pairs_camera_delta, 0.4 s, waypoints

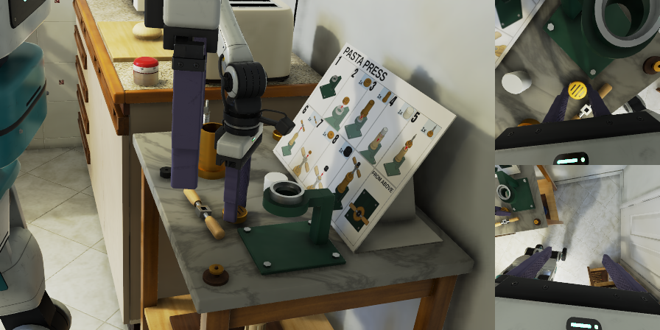R -61 -22 661, -8 89 46, 3 46 -89, 128. L -24 83 1228, -8 89 46, -31 41 -86, 45. Base. Camera 658, 8 -89 -45

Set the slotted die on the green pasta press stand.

R: position x=+0 y=+0 z=+0 | L: position x=+15 y=-46 z=-26 rotation rx=+2.1 ry=-24.0 rz=-11.9 grip=-8 | base forward=+0 left=+0 turn_left=+0.0
